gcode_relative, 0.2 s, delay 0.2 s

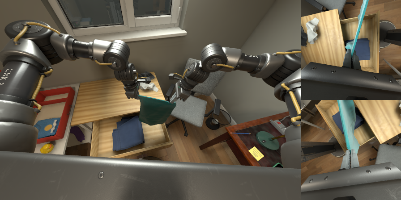R 467 -106 525, -8 36 -93, 99 -7 -11, 4. L 487 98 522, 12 -14 -98, -99 9 -14, 3. Base. Head 3 54. Camera 123 4 1004, 58 3 -81, 5 -100 0

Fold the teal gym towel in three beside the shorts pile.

T1 G91 G1 X0.0 Y0.0 Z0.0 A0.0 B0.0 C0.0 S5.9
T2 G91 G1 X0.0 Y0.0 Z0.0 A0.0 B0.0 C0.0 S0.5
